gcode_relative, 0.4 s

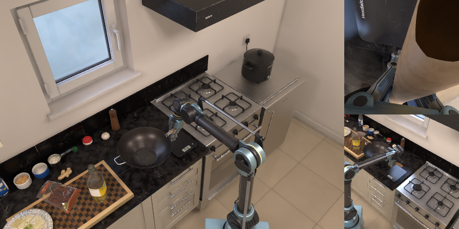R 666 428 107, -22 23 -95, -73 -68 0, 3. Camera -619 302 1532, 72 7 -69, 7 -100 -2

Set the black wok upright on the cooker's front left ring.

G91 G1 X59.4 Y-69.3 Z3.6 A-0.8 B-0.4 C-3.6 S0.0
